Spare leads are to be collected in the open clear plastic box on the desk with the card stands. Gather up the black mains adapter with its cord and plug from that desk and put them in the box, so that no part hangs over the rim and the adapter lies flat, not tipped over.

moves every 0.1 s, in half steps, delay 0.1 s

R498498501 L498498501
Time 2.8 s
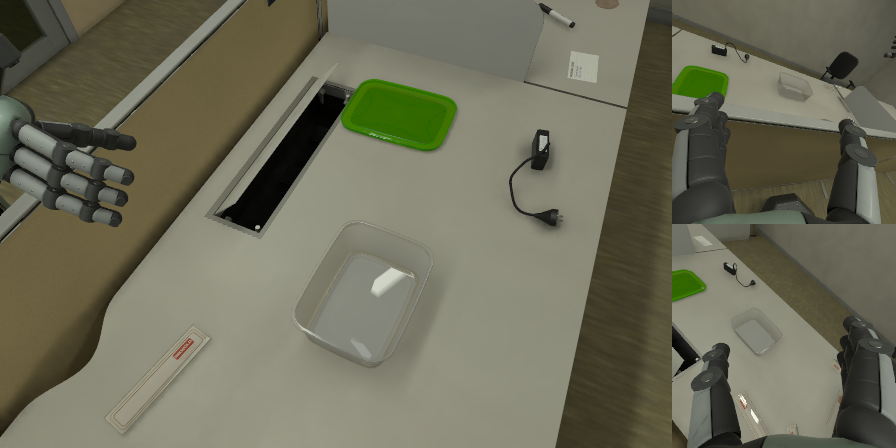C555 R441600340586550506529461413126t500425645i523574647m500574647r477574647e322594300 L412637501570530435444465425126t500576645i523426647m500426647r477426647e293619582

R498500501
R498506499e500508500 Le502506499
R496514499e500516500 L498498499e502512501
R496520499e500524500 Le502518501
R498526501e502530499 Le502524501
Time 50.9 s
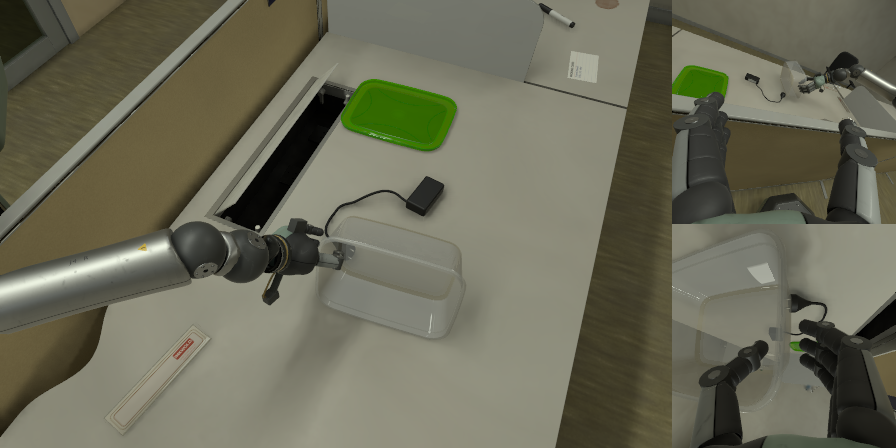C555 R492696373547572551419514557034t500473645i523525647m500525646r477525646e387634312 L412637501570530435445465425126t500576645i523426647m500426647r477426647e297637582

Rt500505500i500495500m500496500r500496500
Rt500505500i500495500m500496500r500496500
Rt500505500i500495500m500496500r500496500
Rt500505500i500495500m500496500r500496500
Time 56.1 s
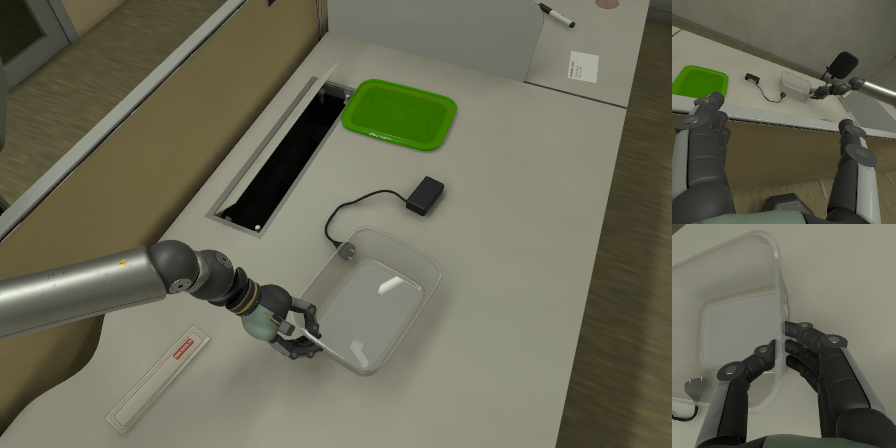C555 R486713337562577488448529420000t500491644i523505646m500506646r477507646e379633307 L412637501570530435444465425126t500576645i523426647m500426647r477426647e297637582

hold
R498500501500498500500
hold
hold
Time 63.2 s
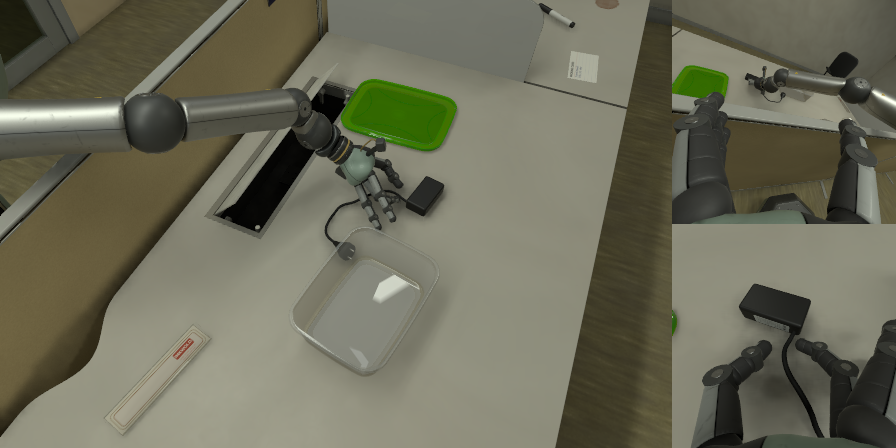C555 R530723430576562480479495402025t500477645i523603629m500520646r477603629e423642400 L412637501570530435444465425126t500576645i523426647m500426647r477426647e297637582

Rt500504500m500496500
Rt500504500m500496500
Rt500504500m500496500
Rt500504500m500496500
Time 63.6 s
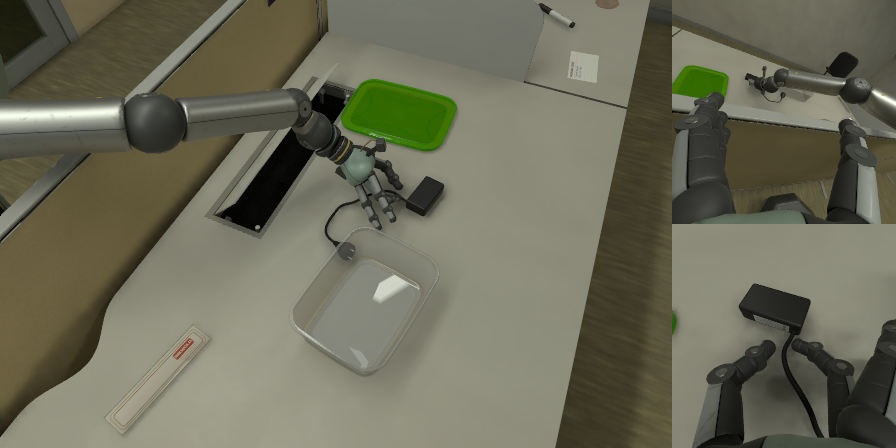C555 R530723429576562480479495402017t500481644i523603629m500516646r477603629e423643400 L412637501570530435444465425126t500576645i523426647m500426647r477426647e297637582

Rt500504500m500496500
Rt500504500m500496500
Rt500504500m500496500
Rt500504500m500496500
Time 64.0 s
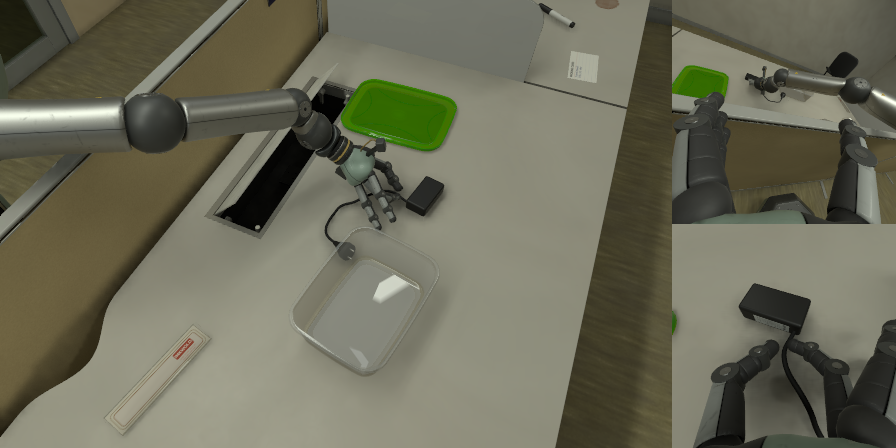C555 R530723430576562480479495402008t500486644i523603629m500511646r477603629e423643400 L412637501570530435444465425126t500576645i523426647m500426647r477426647e297637582

Rt500504500m500496500
Rt500504500m500495500
Rt500504500m500495500
Rt500505500m500494500
Rt500506500m500493499
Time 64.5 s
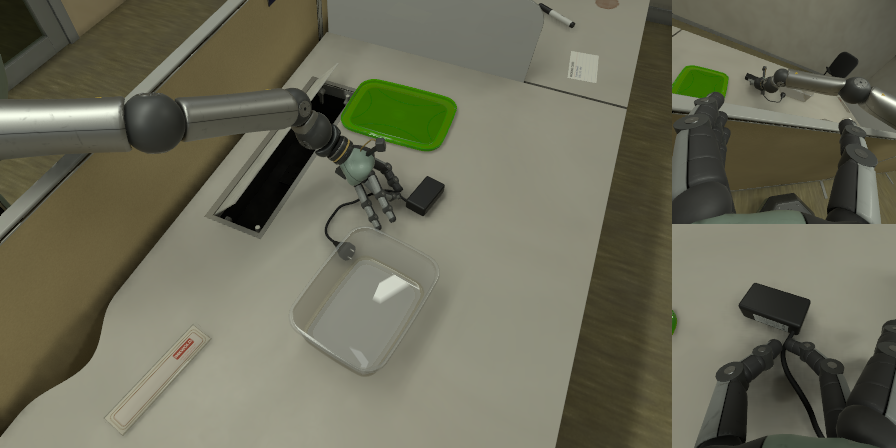C555 R530723430576562480479495402002t500489646i523603629m500508648r477603629e423642400 L412637501570530435444465425126t500576645i523426647m500426647r477426647e297637582

Rt500504500m500494499
Rt500508497i500499501m500487495r500498502
Rt500514493i500494505m500478489r500494505
Rm500478488
Rt500506496i500498502m500489493r500498502
Rt500495498i500503498m500504497r500503497
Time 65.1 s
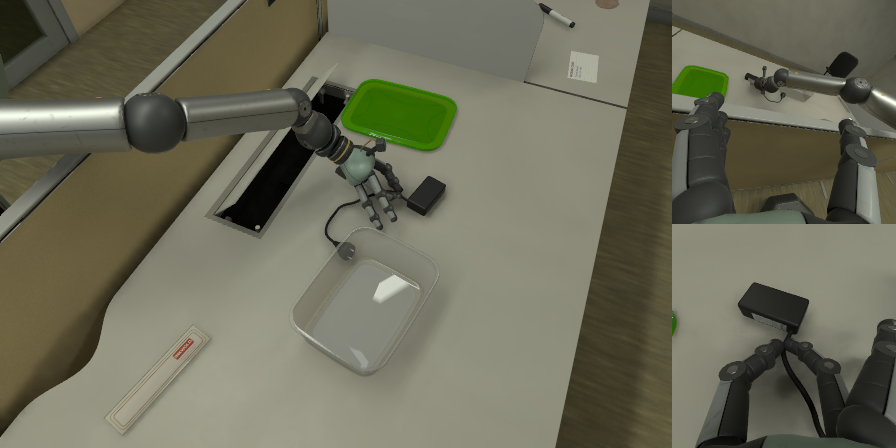C555 R530723429576562480479495402000t500491646i523598633m500507648r477598633e423642400 L412637501570530435444465425126t500576645i523426647m500426647r477426647e297637582

Rt500490499i500505496m500511498r500504496
Rt500489500m500511499
R497498497t500491501r500504496
Rt500496501m500504501r500504496
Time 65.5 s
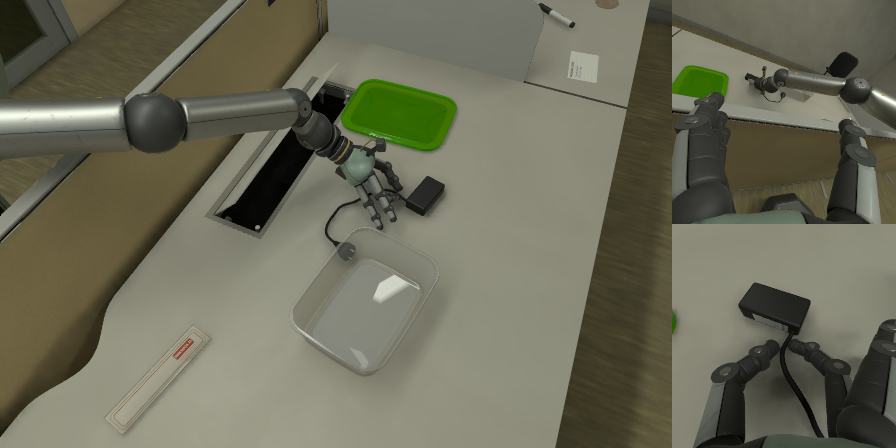C555 R530724430576562480479495402013t500484645i523602630m500515646r477598633e423643400 L412637501570530435444465425126t500576645i523426647m500426647r477426647e297637582

Rt500499500
R499500498
R498508499m500499500
R498512499r500504496
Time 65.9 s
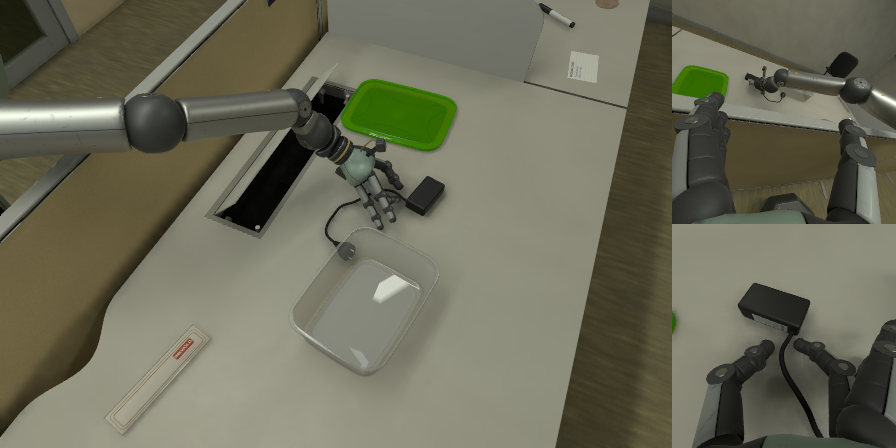C555 R530724429576562480479495402021t500480645i523603629m500519647r477598633e423643400 L412637501570530435444465425126t500576645i523426647m500426647r477426647e297637582

R497506497
Rr500506494
hold
hold
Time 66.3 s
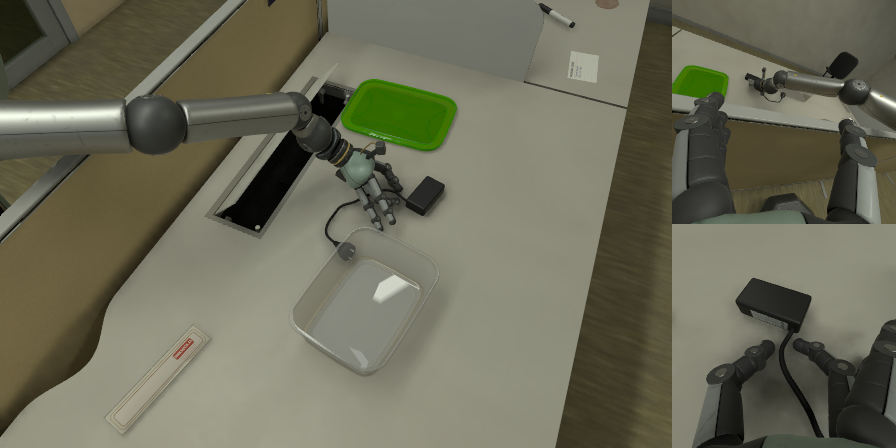C555 R530726429576562480479495402020t500480645i523603629m500518647r477598633e423644401 L412637501570530435444465425126t500576645i523426647m500426647r477426647e297637582

Rt500503500m500497500r500504496
Rt500505500m500495500
Rm500495500
Rt500505500m500495500
Rt500505500m500495500
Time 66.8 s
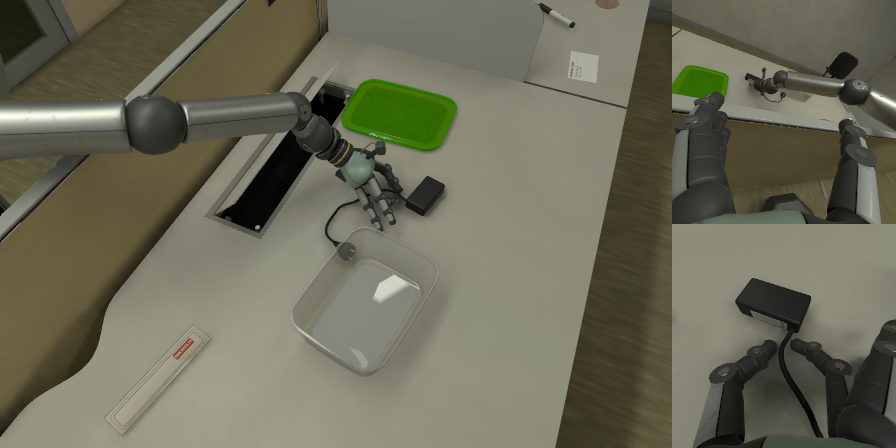C555 R530725429576562480479495402013t500484645i523603629m500514647r477599633e423644401 L412637501570530435444465425126t500576645i523426647m500426647r477426647e297637582

Rt500505500m500495500r500504496
Rt500505500m500495500
Rt500505500m500494500
Rt500506500m500493499
Rt500502499m500496498
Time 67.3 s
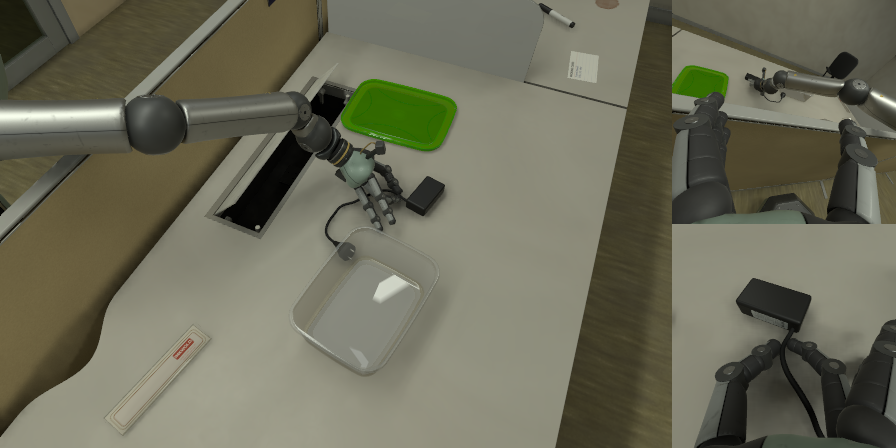C555 R530725429576562480479495402005t500488646i523603629m500511648r477598633e423644401 L412637501570530435444465425126t500576645i523426647m500426647r477426647e297637582

Rt500508496i500499501m500487494r500503497
Rt500514493i500496504m500478489r500501500
Rt500519491i500493506m500471484r500497502
Rt500517492i500493506r500495504
Ri500494505r500494505
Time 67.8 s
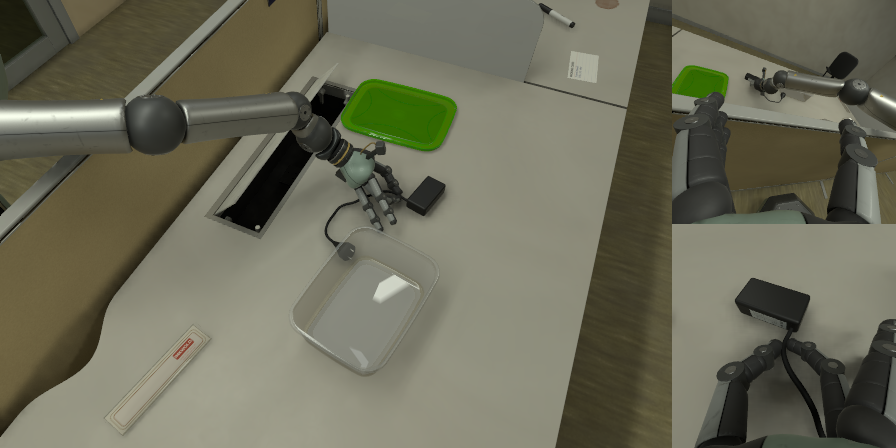C555 R530725429576562480479495402002t500490645i523599632m500510648r477597634e423644401 L412637501570530435444465425126t500576645i523426647m500426647r477426647e297637582

Ri500493505r500493505
Ri500494504r500495503
Rr500497502
Ri500495503r500496502
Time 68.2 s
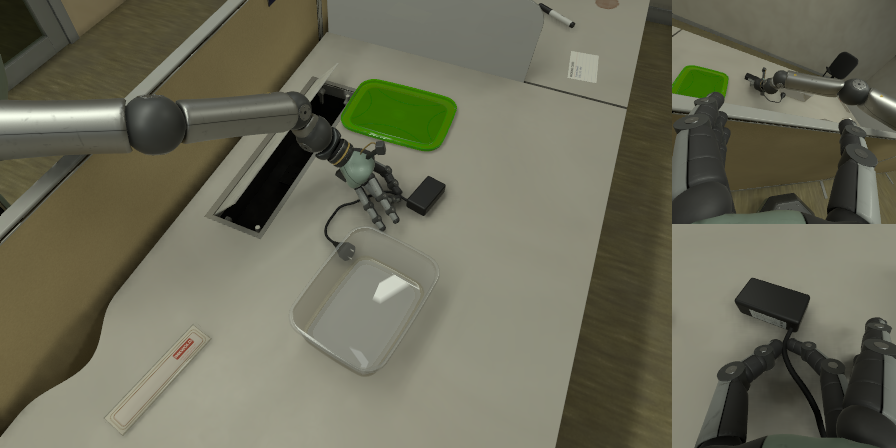C555 R530725429576562480479494402002t500491645i523591639m500510648r477590639e423644401 L412637501570530435444465425126t500576645i523426647m500426647r477426647e297637582

R498494499t500515493i500494503m500473486r500495503
R498482499t500513494i500494503m500477489
R499468498t500512495i500495503r500495503
R497452497t500509497i500494503m500483493
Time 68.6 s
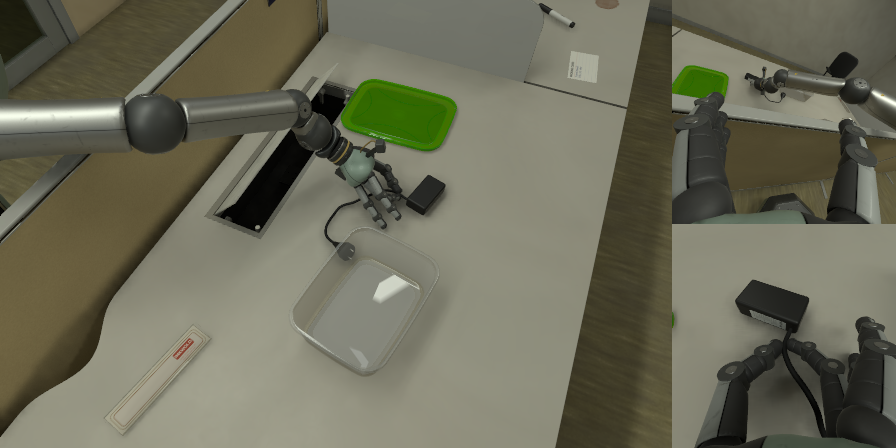C555 R530723430576562480479494402002t500491645i523584642m500510648r477585642e423643400 L412637501570530435444465425126t500576645i523426647m500426647r477426647e297637582

R495444495m500482492
R495438497t500510496i500498501m500481492
R493438498t500512495i500498501m500479490
R491436498t500513494m500477489
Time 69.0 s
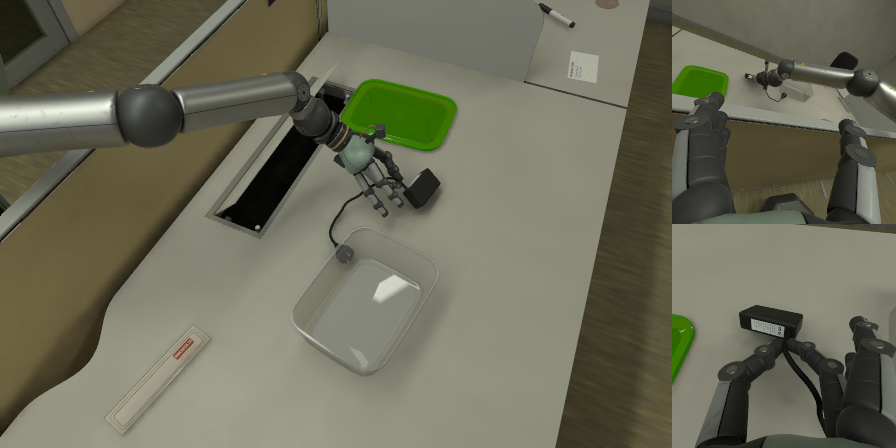C555 R529712429576562480479495402001t500491645i523580645m500509648r477582644e425635396 L412637501570530435444465425126t500576645i523426647m500426647r477426647e297637582

R487432497500502500500t500515493i500499500m500475487
R485420498501504498500t500516492m500473485
R483414498501504498500i500499500
R481408497502504499500
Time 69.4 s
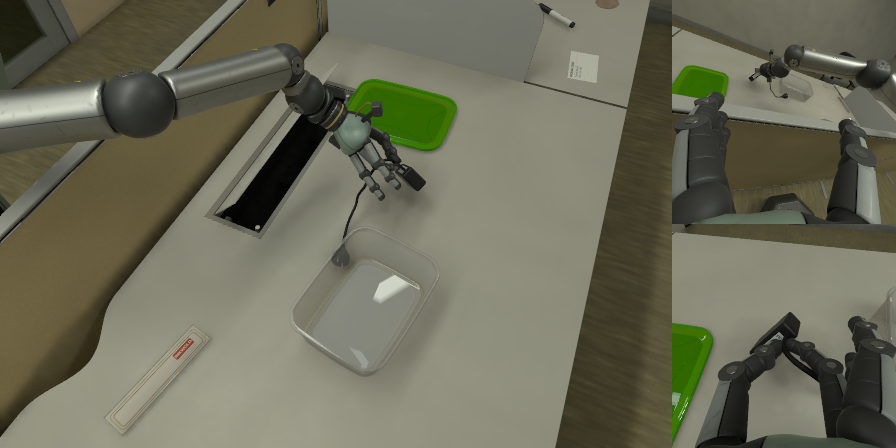C555 R527696429576562479477495403000t500491645i523578645m500509648r477582644e425625392 L412637501570530435444465425126t500576645i523426647m500426647r477426647e297637582

R479410498502504499500m500473485
R480410495
R481410493501504498500
R481412491
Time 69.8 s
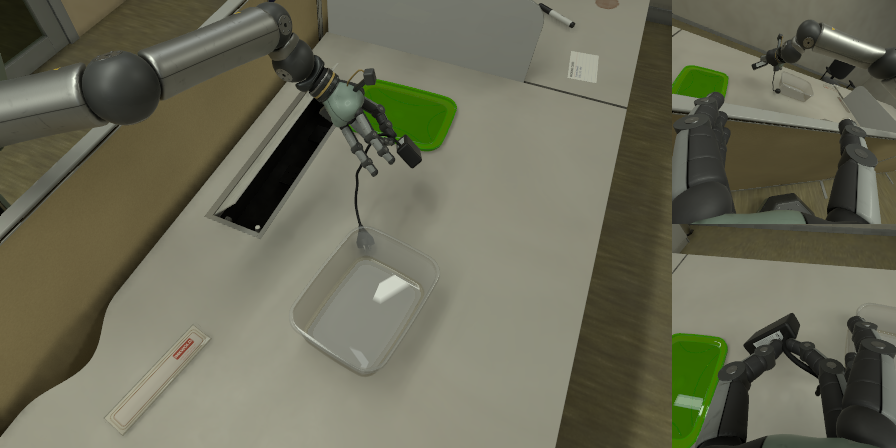C555 R523677429576561478475496403000t500491645i523577645m500509648r477582644e424614387 L412637501570530435444465425126t500576645i523426647m500426647r477426647e297637582

R480410489
R480410487500502500500
R481410484502504499500
R482412480
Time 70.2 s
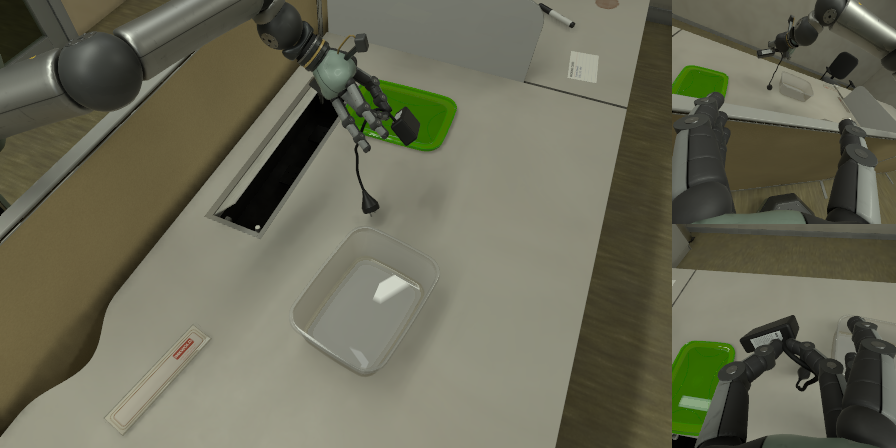C555 R519658427576561478474497404000t500491645i523577645m500509648r477582644e422605384 L412637501570530435444465425126t500576645i523426647m500426647r477426647e297637582

R482416472e481446491
R482426457499504498500e476444480
R482438443e476452465
R485460430502502499500e478466450
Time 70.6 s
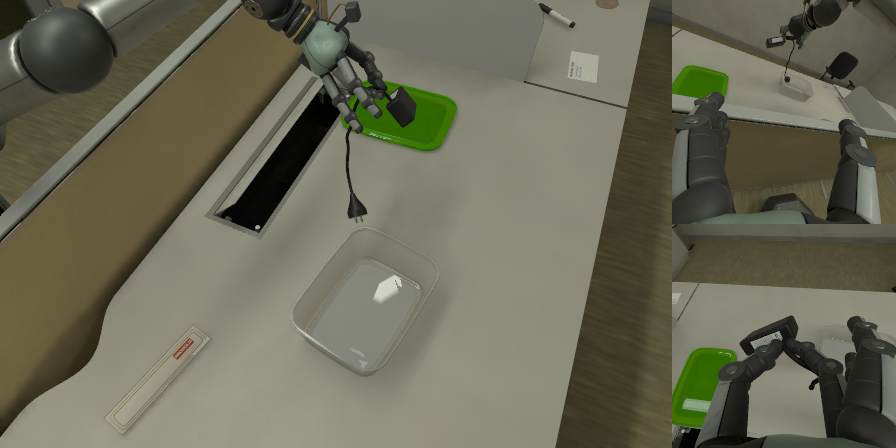C555 R516642420576561476472498404000t500491645i523577645m500509648r477582644e418594379 L412637501570530435444465425126t500576645i523426647m500426647r477426647e297637582

R490476420502502499500
R492490419
R492498419500502500500
R492500419
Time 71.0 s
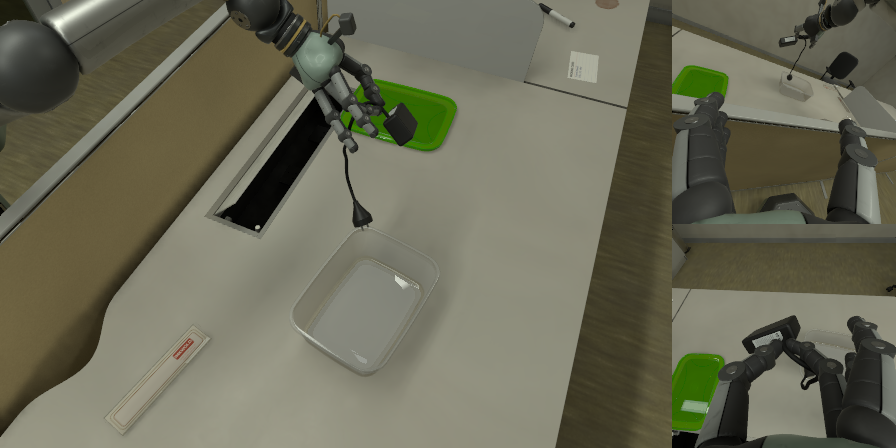C555 R514638403576561476471499404000t500491645i523577645m500509648r477582644e413589366 L412637501570530435444465425126t500576645i523426647m500426647r477426647e297637582

R493500421
R493500421
R492500419501502498500
R492502419
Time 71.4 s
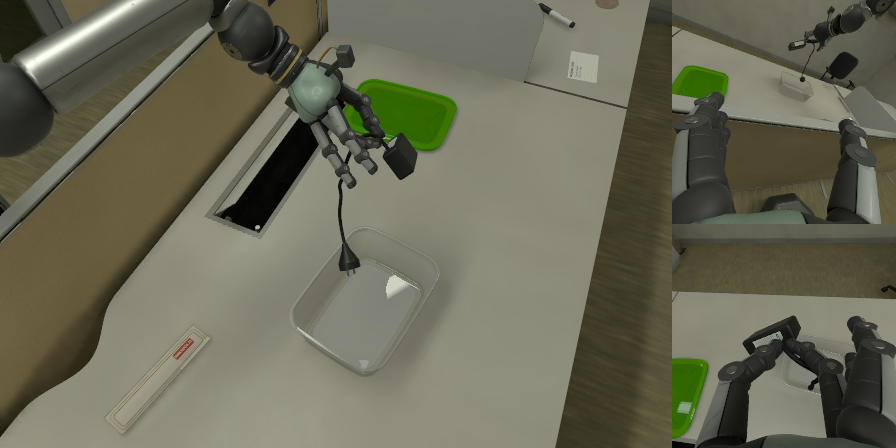C555 R513638385575561475470499405000t500491645i523577645m500509648r477582644e409591351 L412637501570530435444465425126t500576645i523426647m500426647r477426647e297637582

R493502421
R493500423
R492500427500502500500
R493498438
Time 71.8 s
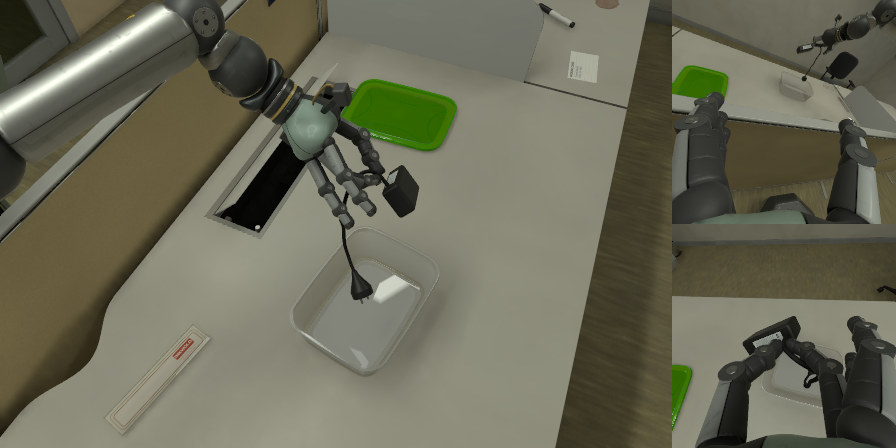C555 R512639368576561475469500405000t500491645i523577645m500509648r477582644e404596338 L412637501570530435444465425126t500576645i523426647m500426647r477426647e297637582

R495498452
R494498464
R496498476
R497496488
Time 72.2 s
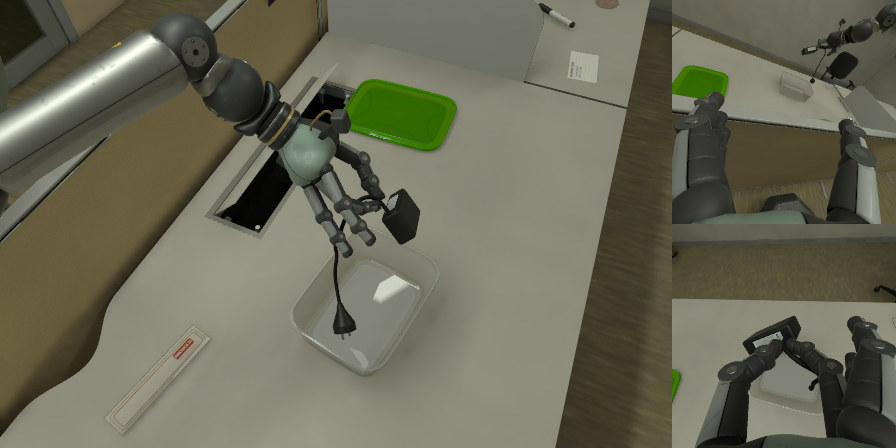C555 R512640358575561475468500405000t500491645i523577645m500509648r477582644e400599331 L412637501570530435444465425126t500576645i523426647m500426647r477426647e297637582

hold
hold
hold
hold
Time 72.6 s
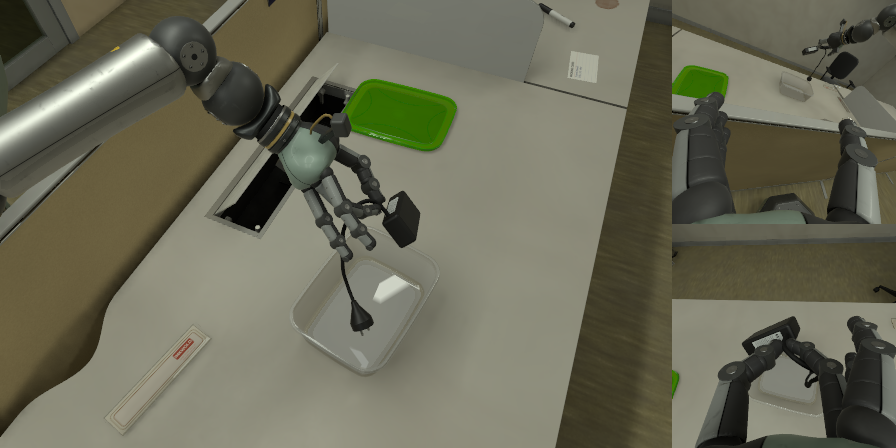C555 R512640357575561475468500405000t500491645i523577645m500509648r477582644e399600330 L412637501570530435444465425126t500576645i523426647m500426647r477426647e297637582

R496496501
R495494504
hold
hold
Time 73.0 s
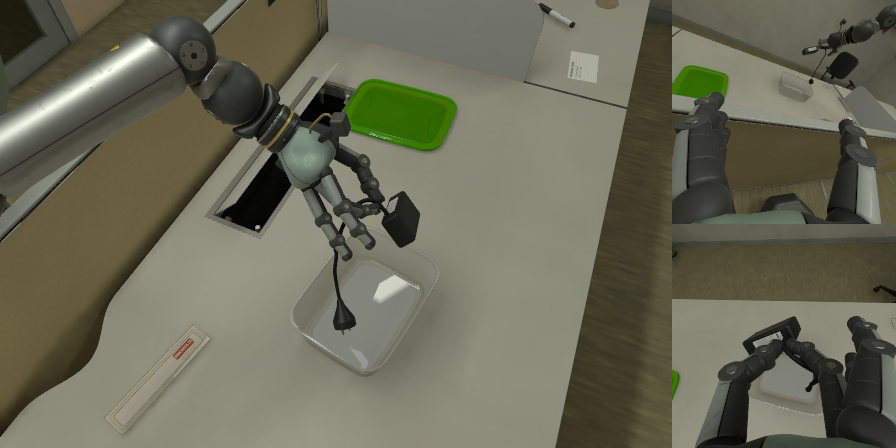C555 R511639358575561475468500405000t500491645i523577645m500509648r477582644e399600330 L412637501570530435444465425126t500576645i523426647m500426647r477426647e297637582

hold
hold
hold
hold
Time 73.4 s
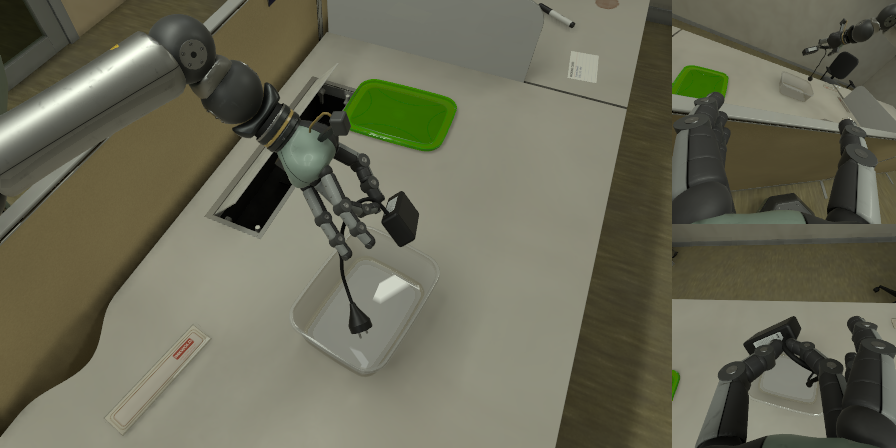C555 R511639358575561475468500405000t500491645i523577645m500509648r477582644e399600330 L412637501570530435444465425126t500576645i523426647m500426647r477426647e297637582

hold
hold
hold
hold
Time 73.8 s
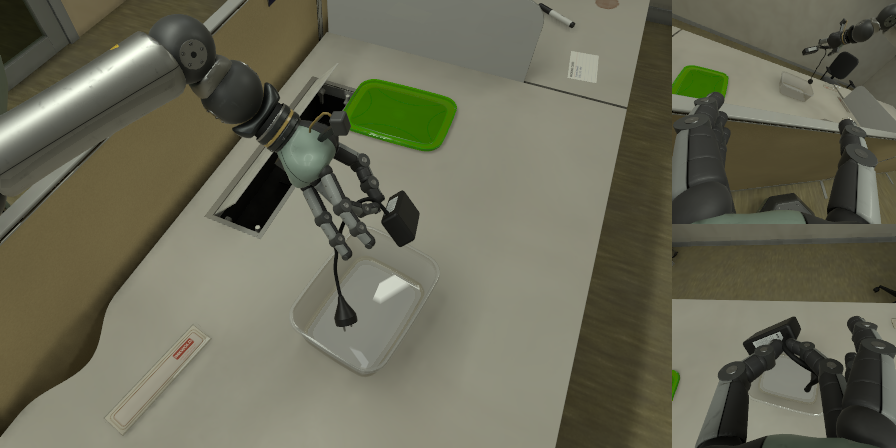C555 R511639358575561475468500405000t500491645i523577645m500508648r477582644e399600330 L412637501570530435444465425126t500576645i523426647m500426647r477426647e297637582

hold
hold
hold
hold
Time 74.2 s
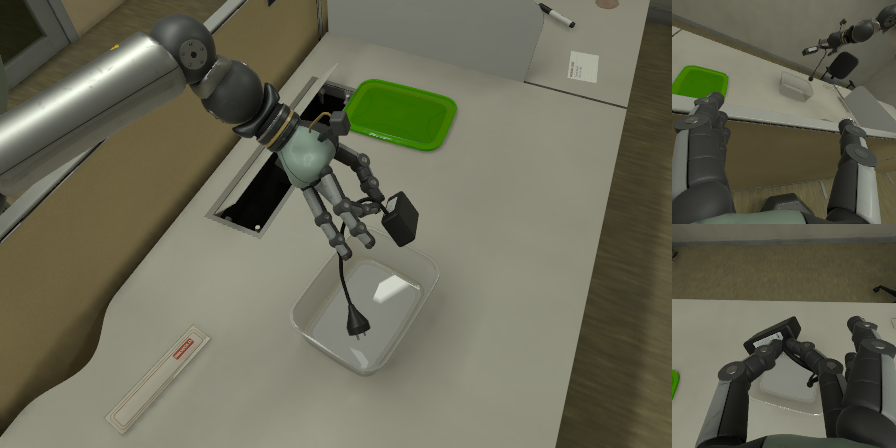C555 R511639358575561474468500405000t500491645i523577645m500508648r477582644e399600330 L412637501570530435444465425126t500576645i523426647m500426647r477426647e297637582

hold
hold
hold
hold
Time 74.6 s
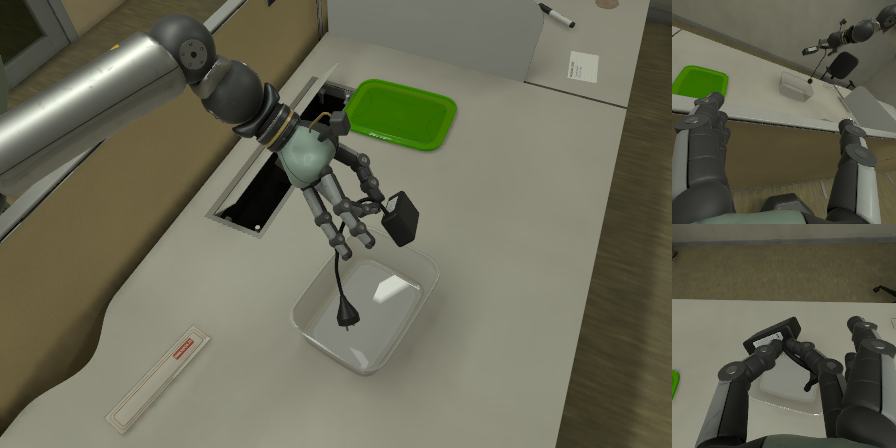C555 R511639358575561475468500405000t500491645i523577645m500508648r477582644e399600330 L412637501570530435444465425126t500576645i523426647m500426647r477426647e297637582

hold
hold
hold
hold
